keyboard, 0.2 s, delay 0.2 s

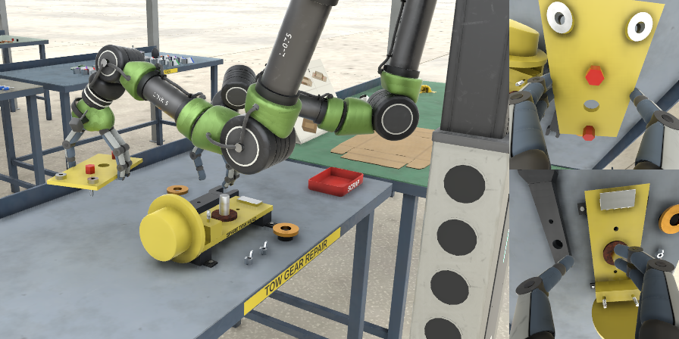R -86 443 1248, 1 100 2, 83 0 -55, 58, tips 0 -38 146, 12 37 147, -12 38 147. L -330 387 1134, 0 100 0, -97 0 26, 104, tips 0 59 145, 12 -62 147, -12 -62 147. Base. Camera 565, 1 32 95, 100 -2 0

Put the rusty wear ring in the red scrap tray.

R> d2 f1 s3 L> x14
